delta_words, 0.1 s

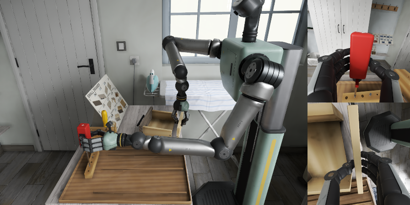R 151 645 1101, 0 100 0, 97 0 -23, 8, tips 0 -15 145, 23 11 146, 0 11 146, -23 11 146. L -309 528 769, -100 -1 9, 9 -1 100, 35, tips 0 28 145, 23 -25 146, 0 -25 146, -23 -26 147. Base. Camera 725, -1 42 91, 100 2 0

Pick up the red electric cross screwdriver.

R right 0 close 8t500530484i500482491m500478489r500482491 L down 5 tipaway 0 close 15t500466486i500520493m500521492r500521493 B500500500
